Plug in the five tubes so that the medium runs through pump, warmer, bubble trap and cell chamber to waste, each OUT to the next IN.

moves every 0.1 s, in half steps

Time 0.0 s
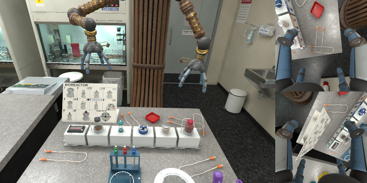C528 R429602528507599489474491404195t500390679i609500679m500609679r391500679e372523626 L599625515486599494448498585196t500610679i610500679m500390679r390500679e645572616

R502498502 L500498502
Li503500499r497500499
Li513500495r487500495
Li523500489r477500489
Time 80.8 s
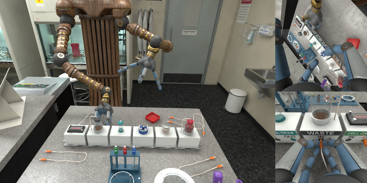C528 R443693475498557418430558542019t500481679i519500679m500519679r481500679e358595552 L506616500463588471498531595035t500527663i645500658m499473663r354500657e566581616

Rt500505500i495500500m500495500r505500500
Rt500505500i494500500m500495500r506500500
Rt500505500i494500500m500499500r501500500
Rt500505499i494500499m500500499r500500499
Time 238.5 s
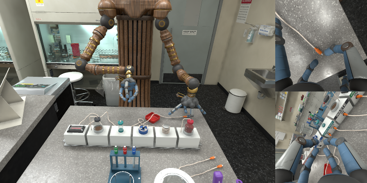C528 R487652510501542409525588541030t500475679i525500679m500525679r475500679e384618588 L605699523500600499491501600036t500528663i646500657m500472663r356500660e601639628

R491488513498504494500
hold
R500498502
hold
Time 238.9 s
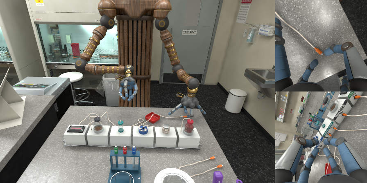C528 R486652510501542409527587541030t500475679i525500679m500525679r475500679e383618589 L605699523500600499491501600036t500528663i646500657m500472663r356500660e601639627

L498500502t500497500m500503500r498500498
L498506502t500495500m500505500
L496514500502500500500
L496518500t500495500m500505500r497500497
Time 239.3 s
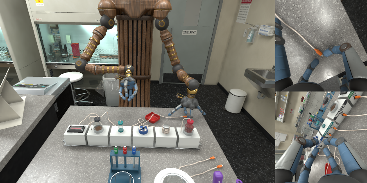C528 R486651510501542409527587540030t500475679i525500679m500525679r475500679e383619589 L605701523500600500491500600027t500523663i646500657m500477663r357500661e600639627

L498516502t500495500m500505500
L498510502t500495500m500505500
L498506502t500495500m500505500
Lt500495500m500505500
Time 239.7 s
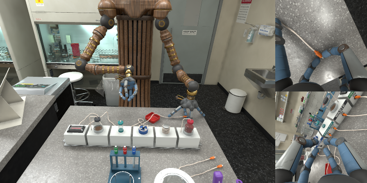C528 R486652510501542409527587540030t500475679i525500679m500525679r475500679e383618589 L605704523500600501491499600015t500517663i646500657m500482663r358500661e600639627

Lt500495500m500505500
L498498502t500495500m500506500
Lt500499500m500503500
Lt500498497i498500502m500505495r497500498
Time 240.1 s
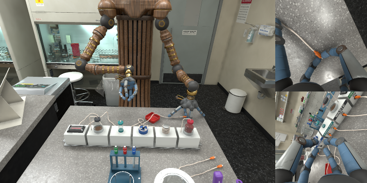C528 R486651510501542409527587540030t500475679i525500679m500525679r475500679e383618589 L605704523500600500491500600009t500514663i646500657m500485664r358500661e600639627

Lt500494495i493500506m500510491r501500501
Lt500491493m500514489r506500504
L500494502t500492494i492500506m500512491r508500506
L500478502t500492494i492500506m500513491r508500506
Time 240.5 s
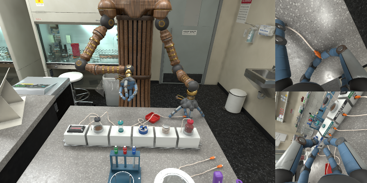C528 R486652510501542409527587540030t500475679i525500679m500525679r475500679e383618589 L605703523500600500491500600006t500513662i639500664m499487662r363500665e600639627

L498458502i492500506r508500505
L494436502500506506500i492500505r508500505e521488491
L490422501499510512500i492500505r508500505e531482488
L486424497497516520500i492500505r508500505
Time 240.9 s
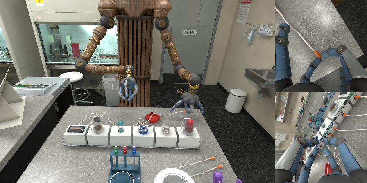C528 R486651510501542409527587540030t500475679i525500679m500525679r475500679e383618589 L603689523494600499497500600006t500513662i629500670m499487662r372500671e603637626

L480434497496522526500i492500505r508500505
L474444498494522528500i491500505r508500504
L470450496494522528500
L468458494492522529500i495500503r504500502e529482490
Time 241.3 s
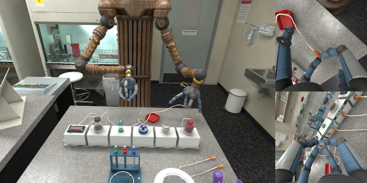C528 R486652510501542409527587540030t500475679i525500679m500525679r475500679e383618589 L596677521473596498514506599006t500513662i620500675m499487662r381500676e607635624

L468464494490522529500i496500502r504500501e540476496
L470470496490522529500e540476500
L468472496488520529500e532480498
L466476496488520529500e516490497
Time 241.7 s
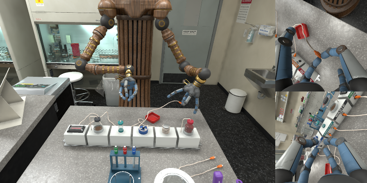C528 R487652510501542409527587540030t500475679i525500679m500525679r475500679e383618589 L589670520453588496527519594006t500513662i616500677m499487662r385500677e615630624

L466478496486520529500e502498494
L464480494484518529500e494504494
L464482494484516527500
L464484494484516527500
